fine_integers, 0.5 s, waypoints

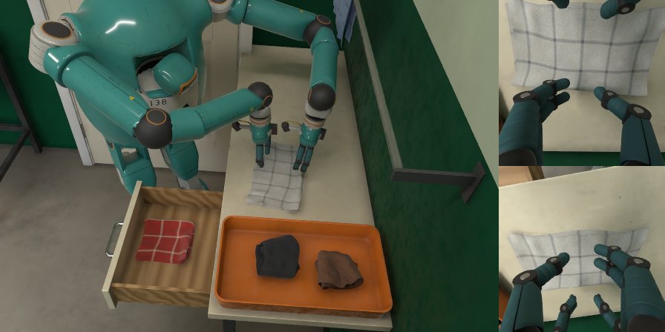R 357 170 843, 4 10 -99, -67 74 5, 36, tips 0 -27 146, 12 26 147, -12 26 147. L 441 247 845, -5 -11 -99, -66 75 -5, 36, tips 0 27 145, 12 -26 147, -12 -26 146. Base. Camera 1016 -468 1760, -51 46 -72, 63 78 4
35733,16966,84326,-10967,28610,1251,3594,0,-2717,14561,1152,2600,14690,-1151,2574,14663,44051,24743,84547,10807,-28533,1301,3557,0,2696,14542,1151,-2568,14653,-1151,-2574,14614,0,0,0

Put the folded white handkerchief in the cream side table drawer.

36237,17306,79950,-10970,28604,1250,3586,0,-2725,14558,1151,2609,14684,-1151,2537,14657,44098,24424,80028,10813,-28539,1306,3556,0,2652,14537,1151,-2528,14648,-1152,-2534,14608,-4,-5,0
